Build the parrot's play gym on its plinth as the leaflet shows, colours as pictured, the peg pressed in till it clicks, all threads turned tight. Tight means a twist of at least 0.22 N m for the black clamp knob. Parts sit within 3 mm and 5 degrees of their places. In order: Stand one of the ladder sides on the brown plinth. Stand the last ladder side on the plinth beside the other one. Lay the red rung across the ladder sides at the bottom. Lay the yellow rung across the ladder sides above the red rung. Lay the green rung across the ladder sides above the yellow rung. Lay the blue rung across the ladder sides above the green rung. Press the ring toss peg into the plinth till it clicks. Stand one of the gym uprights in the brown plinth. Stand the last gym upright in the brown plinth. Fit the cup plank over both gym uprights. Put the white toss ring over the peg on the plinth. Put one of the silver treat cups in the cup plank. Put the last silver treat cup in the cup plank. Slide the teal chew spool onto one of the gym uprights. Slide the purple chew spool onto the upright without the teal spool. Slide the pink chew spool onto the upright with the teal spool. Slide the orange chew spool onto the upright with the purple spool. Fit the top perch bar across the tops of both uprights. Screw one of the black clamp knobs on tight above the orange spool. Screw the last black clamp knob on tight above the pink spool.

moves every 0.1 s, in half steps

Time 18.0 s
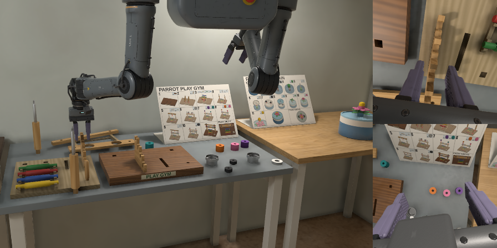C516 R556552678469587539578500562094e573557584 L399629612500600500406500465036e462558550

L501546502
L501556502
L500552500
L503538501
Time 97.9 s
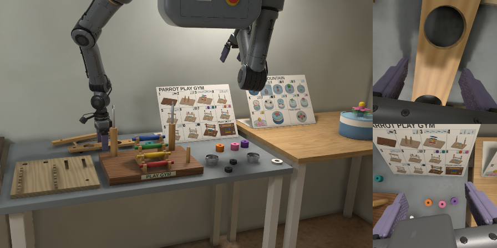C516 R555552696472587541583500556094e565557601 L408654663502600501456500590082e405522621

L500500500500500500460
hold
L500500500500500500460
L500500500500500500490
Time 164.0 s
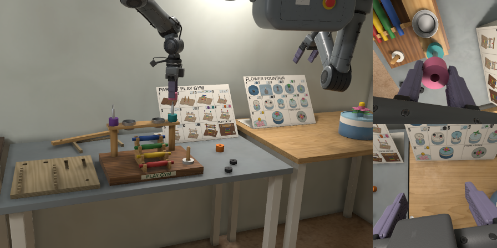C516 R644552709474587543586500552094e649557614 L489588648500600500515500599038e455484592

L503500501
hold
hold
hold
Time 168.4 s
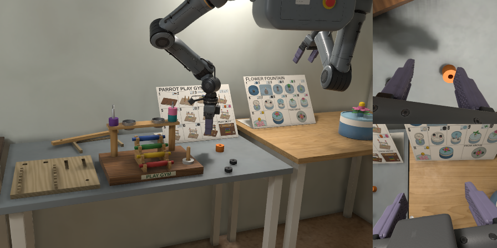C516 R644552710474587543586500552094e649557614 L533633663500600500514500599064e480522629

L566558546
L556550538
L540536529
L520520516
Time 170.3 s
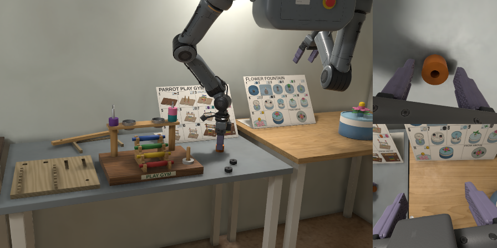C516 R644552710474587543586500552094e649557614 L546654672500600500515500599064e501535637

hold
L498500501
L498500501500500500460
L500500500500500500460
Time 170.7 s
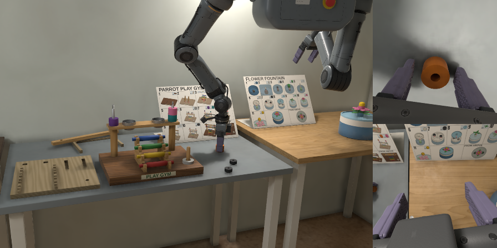C516 R644552709474587543586500552094e649557614 L546655672499600500515500599064e502535637

L500500500500500500460
hold
hold
L500500500500500500460
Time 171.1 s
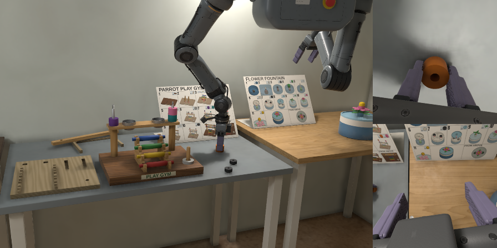C516 R644552710474587543586500552094e649557614 L546655672499600500515500599037e502535637

L500500500500500500462
hold
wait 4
L497480499
L492460498
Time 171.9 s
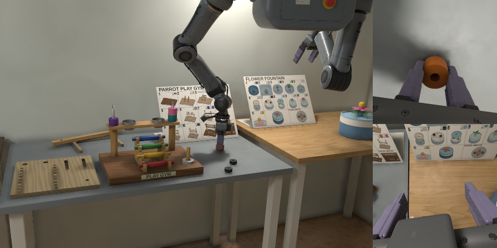C516 R644552709474587543586500552094e649557614 L546654672499600500515500599036e501535637

L465442494e445466493
L444430487e426454486
L432424484
L431422483
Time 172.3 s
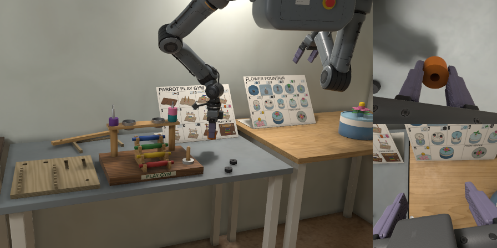C516 R644552710474587543586500552094e649557614 L534637669499600501515499599036e486526633

L431422483
L430424484
L429424482
L429422482
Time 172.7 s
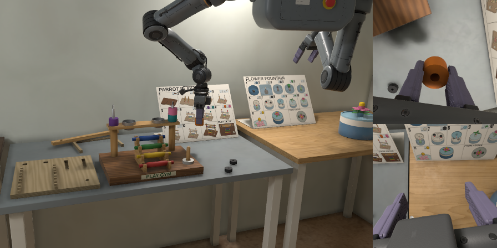C516 R644552710474587543586500552094e649557614 L518619666499600501515499599036e471513625

L429424482
L430424484
L430422484
L430422484
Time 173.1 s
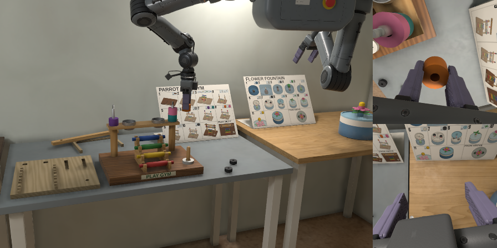C516 R644552709474587543586500552094e649557614 L504604662499600501516499599036e461500613

L430424484
L429426482
L425432477
L419442471
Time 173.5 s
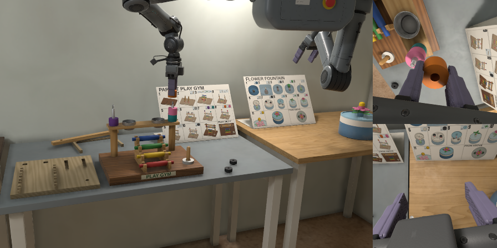C516 R644552710474587543586500552094e649557614 L486586657499600501516500599036e456487600

L416462462
L412484452
L408500447
L409508445
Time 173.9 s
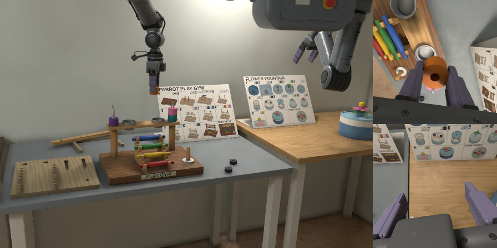C516 R644552709474587543586500552094e649557614 L466583647500600500516500599036e455478585

L409508445
L411508444
L411510444
L411510444
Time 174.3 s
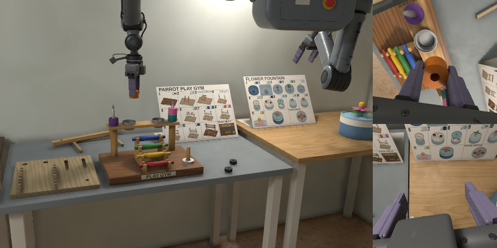C516 R644552709474587543586500552094e649557614 L446585634500600500516500599036e456472576

L410508446
L414508449e502498484
L436512460
L461514477
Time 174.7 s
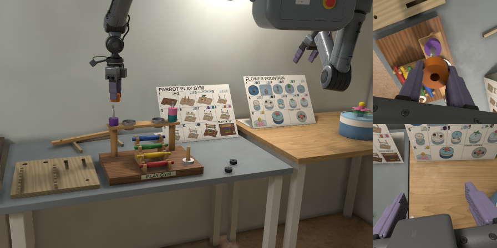C516 R644552709474587543586500552094e649557614 L431587625500600501516499599036e457470573

L482512488
hold
hold
hold
hold
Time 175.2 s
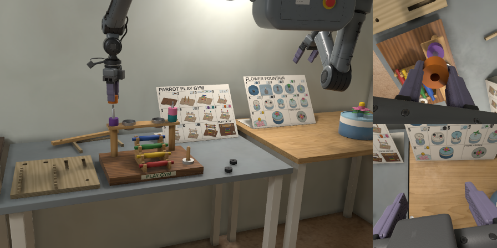C516 R644552709474587543586500552094e649557614 L429588624499600500516500599036e457471574

L501510502
L501520502
L501526502
L501526502
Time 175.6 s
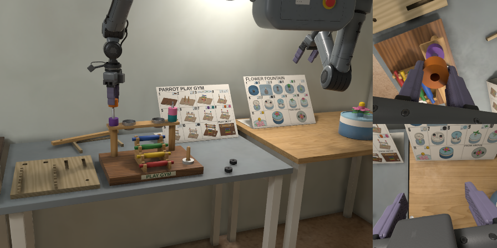C516 R644552709474587543586500552094e649557614 L429593624500600500515500599036e456472576

L500524500
L500520500
L500512500
hold
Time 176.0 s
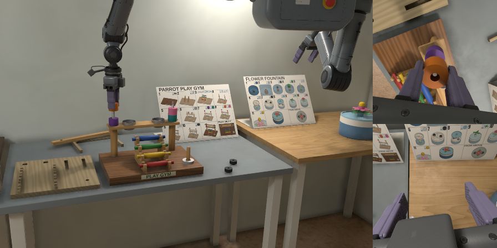C516 R644552710474587543586500552094e649557614 L429596624500600500515500599036e456474578

hold
L500500500
L500502500
L500518500
L500534500
L503540501
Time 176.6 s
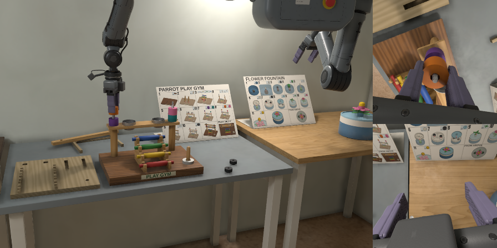C516 R644552710474587543586500552094e649557614 L429602624500600500515500599036e456476580

L500536500
L500522500
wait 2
L500502500500500500516
hold
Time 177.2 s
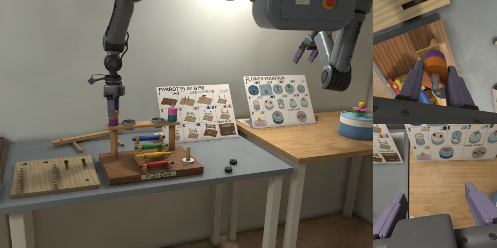C516 R644552710474587543586500552094e649557614 L429605624500600500515500599036e455479582

hold
hold
hold
L500500500
L500498500
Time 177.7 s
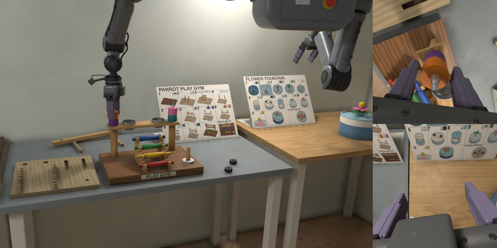C516 R644552709474587543586500552094e649557614 L429605624500600500515500599052e455479582

L500482500
L504466502
L527462509500494500500
L550466522500486500500
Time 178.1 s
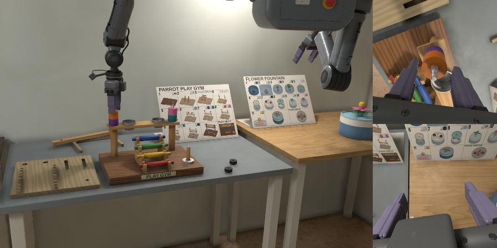C516 R644552709474587543586500552094e649557614 L432600625499600500514500599052e456476579

L543480551500480500500
L520494571500476500500
L503500567500480500500
L491500544499486498500
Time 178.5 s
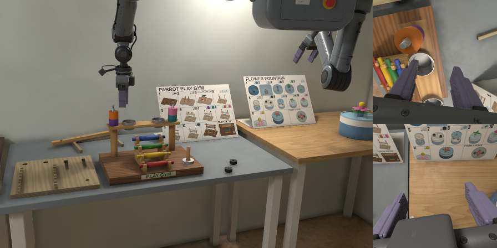C516 R644552710474587543586500552094e649557614 L437597638499600500498500600052e455478584

L491500520
hold
L500500500
hold
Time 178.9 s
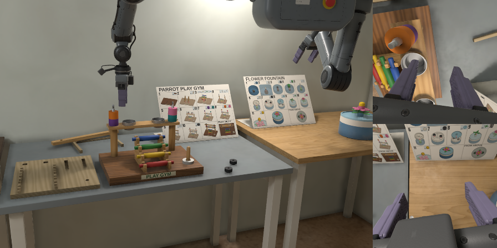C516 R644552709474587543586500552094e649557614 L436597640500600500495500600052e455480586

B500501500
B502506500
B506514500
B510524500
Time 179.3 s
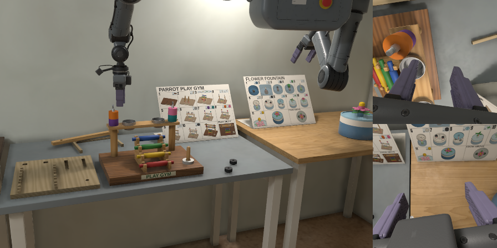C516 R640552710474587543586500552094e646557615 L432597641500600500495500600052e452480587

B514534500
B517542500
B520549500
B522554500
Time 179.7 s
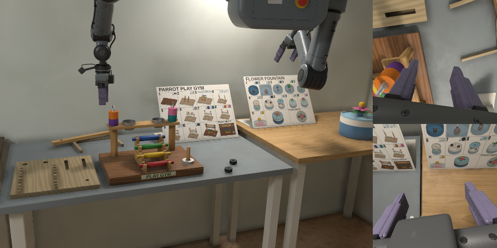C516 R619552714474587543586500552094e627557618 L411597645500600500495500600052e433480590

B523558500
B524560500
B524560499
B524559499
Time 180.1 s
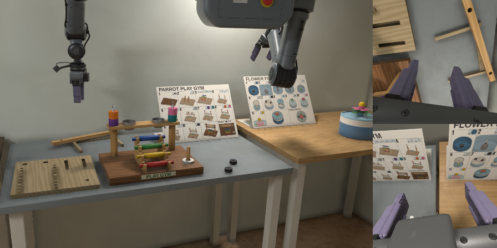C516 R591552720474587543586500552094e600557624 L383597650500600500495500600052e405480596

B523557500
B521552500
B518545500
B515538500
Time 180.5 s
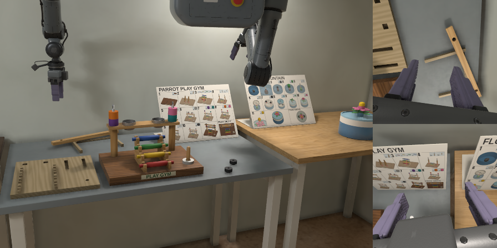C516 R567552724474587543586500552094e575557628 L359597655500600500495500600052e381480600

B512530500
B509521500
B505511500
hold
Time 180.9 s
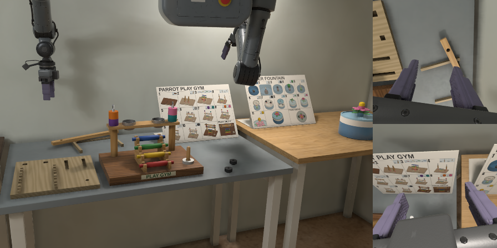C516 R559552726474587543586500552094e565557630 L351597657500600500495500600052e370480603

hold
hold
hold
hold
hold
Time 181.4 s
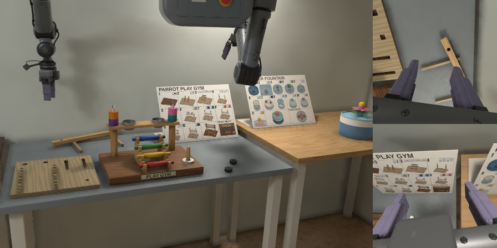C516 R560552726474587543586500552094e565557630 L352597657500600500495500600052e370480603

L504516507500494500496
L508534516500486500500
L516558525500476500500
L519576533503468501500
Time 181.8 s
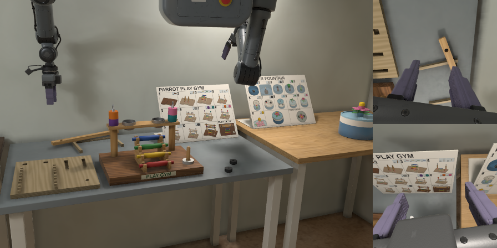C516 R559552726474587543586500552094e565557630 L353604660500600500485500599048e370485607

L521586536503466501500
L521586536500464500500
L520586537500464500500
L521586539503464501500
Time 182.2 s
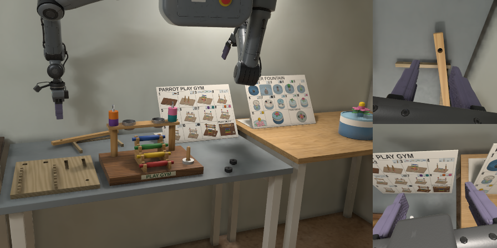C516 R559552726474587543586500552094e565557630 L358623668500600500459500591048e374499620

L522586538503464501500
L520580535501466502500
L515562526501474502500
L509542518501482502500
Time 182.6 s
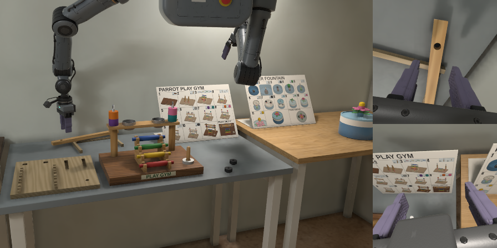C516 R560552726474587543586500552094e565557630 L362641675500600502438499578048e383514630

L503520508
hold
L500500500500500500500
L500500500
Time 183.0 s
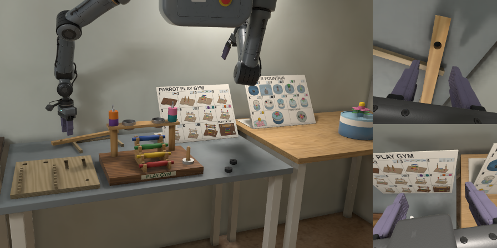C516 R559552726474587543586500552094e565557630 L363643676499600502434498576048e385516632

hold
hold
hold
L516500513
L534498530
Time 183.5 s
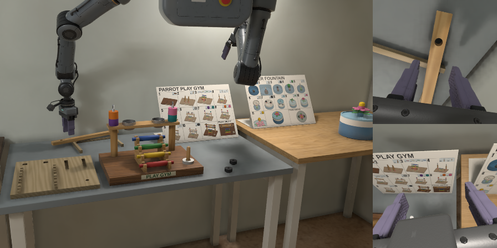C516 R559552726474587543586500552094e565557630 L364643677499600502435498576048e385516633

L560498552
L572502563499500503500e521508539
L568520556
L550538544
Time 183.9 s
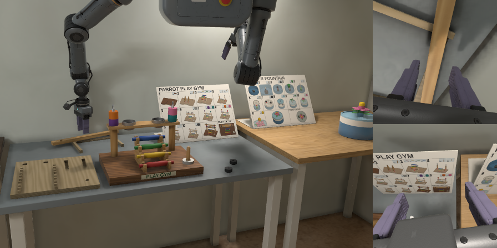C516 R559552726474587543586500552094e565557630 L379646691498600502435498576048e390519640

L525548520
L508544505
L499526498
hold
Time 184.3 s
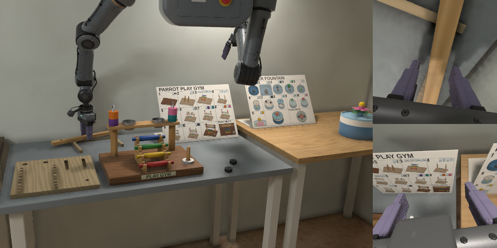C516 R559552726474587543586500552094e565557630 L381653692499600501435498576048e400526646

hold
L500500500500500500460
L500500500500500500460
L500500500500500500460
hold
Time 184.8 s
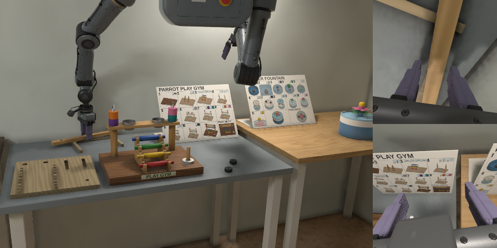C516 R559552726474587543586500552094e565557630 L381653692498600501435498576036e400526646

L500500500500500500464
hold
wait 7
L503500501
hold
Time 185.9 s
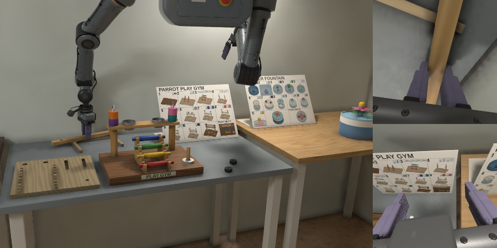C516 R559552726474587543586500552094e565557630 L381653692498600501435498576023e400526646

hold
hold
L500484500
L501464497
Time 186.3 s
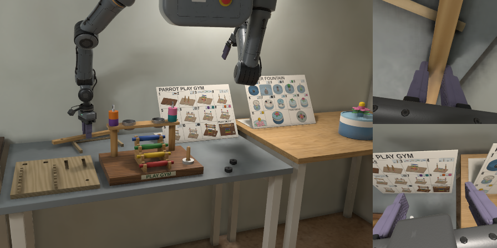C516 R560552726474587543586500552094e565557630 L382651692498600502435498576023e398525646

L505438492500504500500
L515420486500510500500
L520410482500514500500
L521408481499514498500
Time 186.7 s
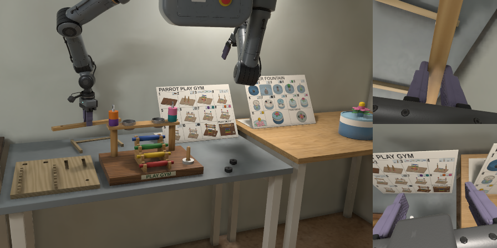C516 R559552726474587543586500552094e564557630 L385633689498600502441497581023e384513635

L521406481499514498500e456436462
L521406481499514498500
L521408481499514498500
L520408480499514498500
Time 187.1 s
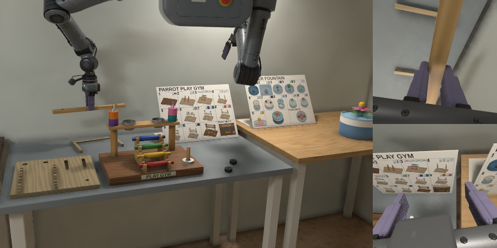C516 R559552726474587543586500552094e564557630 L389612685498600502450497586023e376500627

L521406481500516500500
L521408481500516500500
L521408481499514498500
L520412482497512499500
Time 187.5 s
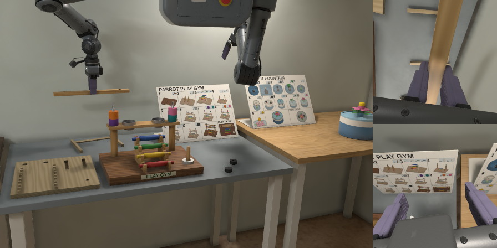C516 R559552726474587543586500552094e564557630 L393594681498600503459497591023e372490618

L515432486497510499500
L511458491499508498500
L505480497
L503494501
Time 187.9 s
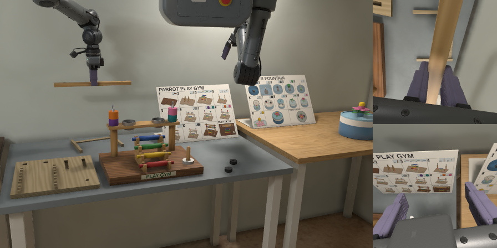C516 R559552726474587543586500552094e565557630 L396583678499600502464498593023e371486615

hold
L500500500
B499499500
B496495500
B489488500
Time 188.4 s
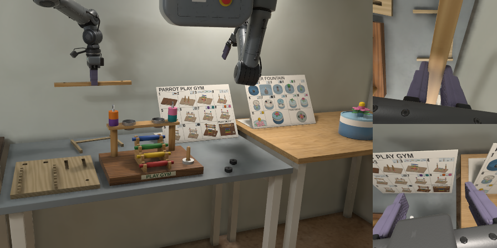C516 R560552725474587543586500552094e566557630 L396583678499600502464498593023e372486615

B480480500
B472472501
B466465501
B461460501
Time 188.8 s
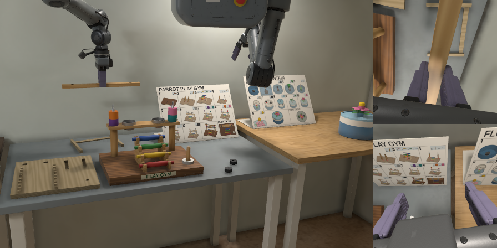C516 R574552716474587543586500552094e579557621 L410583669499600502464498593023e385486605

B458457501
B456455501
B455454500
B456455500
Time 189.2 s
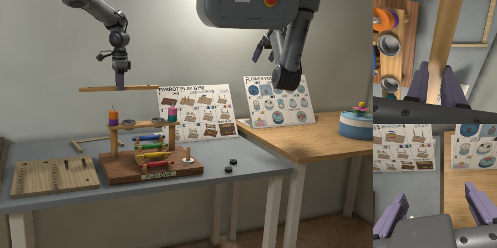C516 R597552701474587543585500552094e602557606 L433583653499600502464498593023e408486590

B459458501
B463462501
B468468501
B475474500
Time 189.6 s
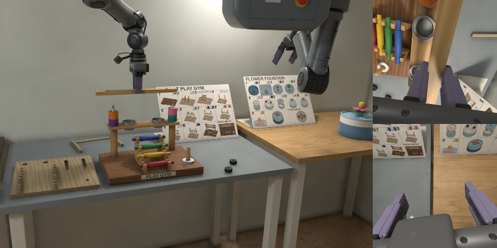C516 R617552688474587543585500552094e622557593 L454584640499600502464498593023e429486576

B483482500
B491490500
hold
hold
